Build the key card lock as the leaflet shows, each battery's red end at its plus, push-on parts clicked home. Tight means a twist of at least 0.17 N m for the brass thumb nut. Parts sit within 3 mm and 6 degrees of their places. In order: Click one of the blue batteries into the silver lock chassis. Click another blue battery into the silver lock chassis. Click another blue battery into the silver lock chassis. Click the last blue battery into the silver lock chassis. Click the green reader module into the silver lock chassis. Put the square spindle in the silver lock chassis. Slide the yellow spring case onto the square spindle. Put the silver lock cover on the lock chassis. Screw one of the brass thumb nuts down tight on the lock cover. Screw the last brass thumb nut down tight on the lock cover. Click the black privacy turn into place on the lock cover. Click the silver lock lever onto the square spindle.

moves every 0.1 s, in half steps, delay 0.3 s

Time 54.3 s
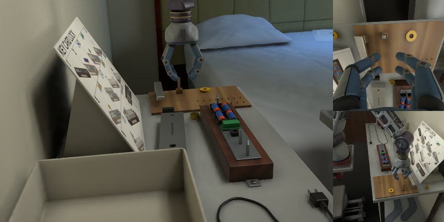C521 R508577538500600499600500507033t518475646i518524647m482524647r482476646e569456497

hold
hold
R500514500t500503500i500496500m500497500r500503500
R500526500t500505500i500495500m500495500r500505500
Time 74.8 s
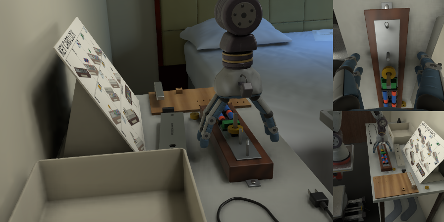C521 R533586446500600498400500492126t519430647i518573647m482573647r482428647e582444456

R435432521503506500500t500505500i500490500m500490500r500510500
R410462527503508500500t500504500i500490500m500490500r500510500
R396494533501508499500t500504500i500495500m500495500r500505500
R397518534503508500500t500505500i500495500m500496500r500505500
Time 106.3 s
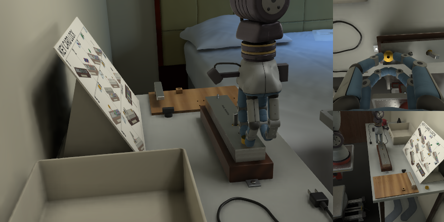C521 R539578426501600500505500600017t519484646i518517646m482505642r482495642e592442451

R494498492501572501500t500523489i500467483m500481489r500520489
R497498497500528500500
hold
hold
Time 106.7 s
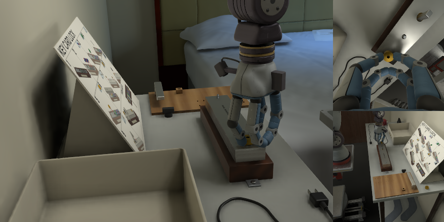C521 R537578423501600500575500566017t519484646i518517646m482505642r482495642e591442449

Rm500482489r500519489
Rt500522490i501468483m500482490
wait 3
R500498500500498500500t500512495i500483493m500491495r500510495
R501498501500494500500t500501500i500499500m500499500r500501500
R503498503500480500500t500499500i500501500m500501500r500499500
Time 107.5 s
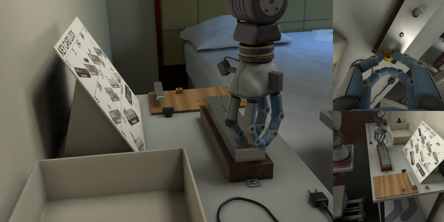C521 R537578423501600499579499562017t519484646i518517646m482505642r482495642e590442449

R504496504500460500500
R507496510500428500500t500500499r500500499
R509496514499398501500t500499500i500500499m500501500r500499500
R506496517499384501500t500495499i500504499m500505500r500495500
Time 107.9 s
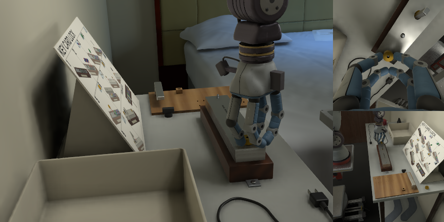C521 R537578423501600499572499569021t519481647i518519647m482507643r482493643e591442449

R502498518499380501500t500494500i500506500m500511503r500489503
R499500518499378501500i500505500m500513503r500488503
R495500517497378500500t500499501i500502501m500511503r500490503
R490500516500380500500r500494501
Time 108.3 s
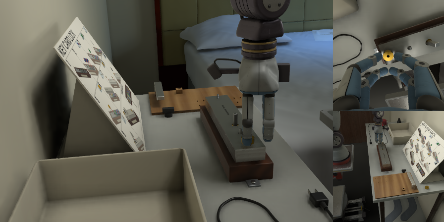C521 R539577426501600500508500600026t519478646i518521646m482510643r482490643e593441451

R487500513500380500500i500499500m500504501r500496501
R485500510499380501500
R482500507497380500500
R483500503499380501500
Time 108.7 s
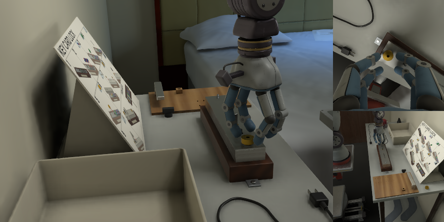C521 R538577430501600500429501570032t519476647i518524647m482522646r482479646e593441452

R484500499499378501500
R483500495499378501500
R483500492500380500500
R486500489499380501500
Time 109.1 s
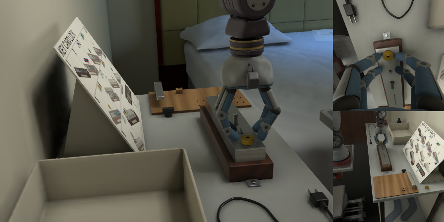C521 R534577431501600499400501491031t519476647i518523646m482523646r482477647e591442452

R488500486499380501500
R493500485499380501500
R495500482499380501500
R500500480499380501500
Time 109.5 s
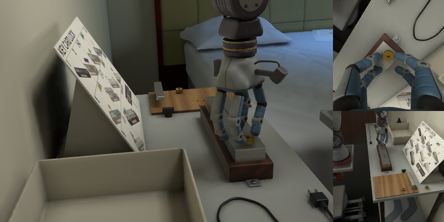C521 R531577429501600499443500418031t519476647i518523646m482523646r482477647e588443451

R504500482499380501500
R508500483499378501500
R511500486499378501500
R514500488500380500500
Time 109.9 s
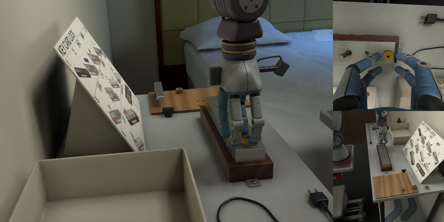C521 R530577425501600499525499403031t519476647i518523646m482523646r482477647e587443450

R515502493500380500500
R518504495499380501500
R517504500497388500500
R511502500499428499500
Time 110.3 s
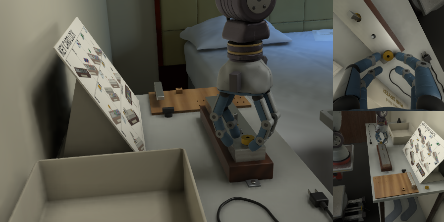C521 R533577422501600500590499457031t519476647i518523646m482523646r482477647e588443449

R503502500500472500500
hold
R500500500
Rt500502500i500499500m500499500r500502500
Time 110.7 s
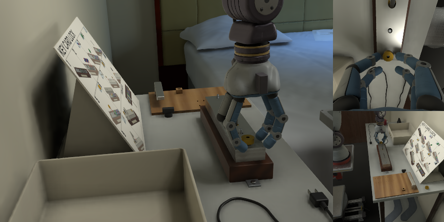C521 R535578422501600499598499520031t519476647i518523646m482523646r482477647e589443449

Rt500506500i500495500m500496500r500505500
R500500500500502500500
R500500500500504500500t499506500i500495500m500496500r500505500
R499500501500510500500t499502500i500495500m500496500r500505500
R496500501500526500500t500501499i500495500m500496500
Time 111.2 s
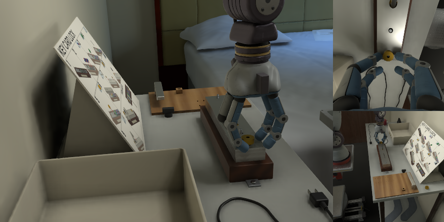C521 R535578422501600499598499520025t519480647i518521646m482521646r482480647e589443449

R493500499501546499500t500503499i500498500m500499500r500501500
R489500500501578499500t500519492i500477490m500479491r500521490
R483500503501604499500t500532483i500460475m500462476r500538475
R485500507500616500500t500535479i500455468m500461472r500539471
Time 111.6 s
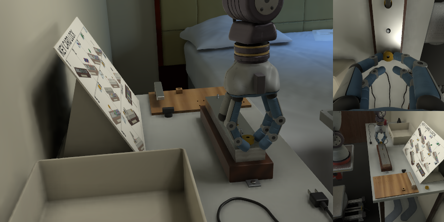C521 R535578422501600499600499507021t518481647i518518647m482517646r482485647e589443449

R485500510501620499500t501530483i500460474m500473482r500527482
R487500513501620499500t501526486i500464478m500477486r500522486
R492500514501620499500t500525487i500466480m500479488r500520488
R496498516503620500500t500523489i500467482m500481489r500519489
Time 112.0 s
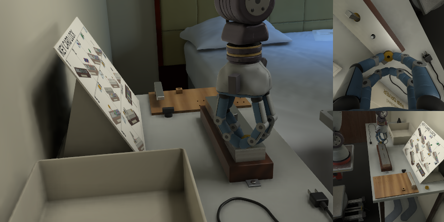C521 R532578423501600499579499438016t518484646i518516646m482506641r482496641e587443448

R499498518503620500500i500468482
R502500518501620499500i500468483m500482490r500518490
R506500517501620499500t500522489i500469483
R510498515501620499500t500522490i500470484m500483491r500517491
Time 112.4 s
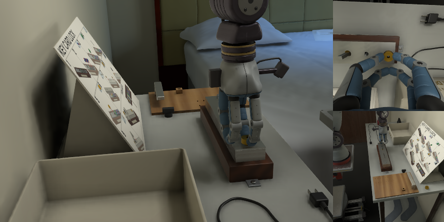C521 R530578426501600499504499400017t518484646i518516646m482506642r482496641e586444449

R513498513501620499500
R516500510501620499500t500521490m500484491r500516491
R517500505501618499500i500471485m500484492
R517498503501618499500t500520491i500472486m500485492r500515492
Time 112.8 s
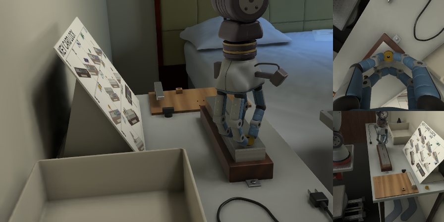C521 R531578430501600499426500432017t518484646i518517646m482506642r482496642e587443451

R517498500501620499500
R518500495501620499500m500486492
R517500491501620499500i500473486r500514492
R514500488501620499500
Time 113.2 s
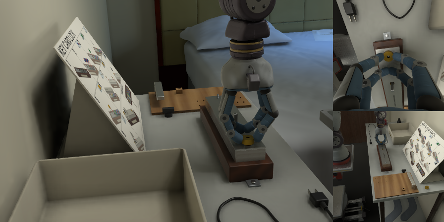C521 R535578431501600499401501511017t518484646i518517646m482506642r482496642e590442452

R511500486501620499500
R507498484501620499500
R504498482501620499500
R500500483501620499500
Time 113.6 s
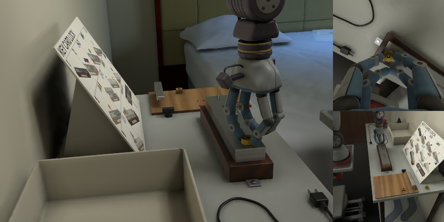C521 R538578429501600499444501583017t518484646i518517646m482506642r482496642e592442452

R497500483501620499500
R493500485501620499500
R491500486503612500500
R494500492501572501500
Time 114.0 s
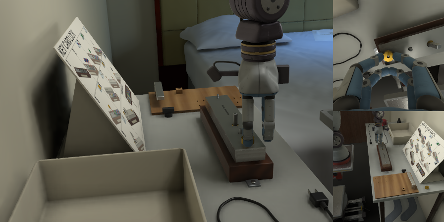C521 R539578425501600499527500596017t518484646i518516646m482506642r482496642e592442450

R497500497500528500500
hold
hold
R501498501500498500500t500515494i500479491m500489495r500511495
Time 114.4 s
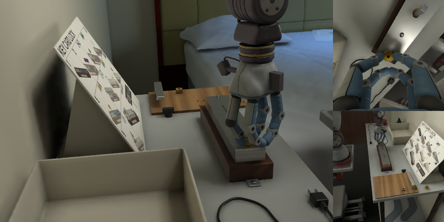C521 R537578423501600499579500562017t518484646i518516646m482506642r482496642e590442449

R501498501500494500500t500505498i500492497m500496498r500504498
R503498503500480500500t500499500i500501500m500501500r500499500
R504498504500460500500
R506496508499428501500i500501500
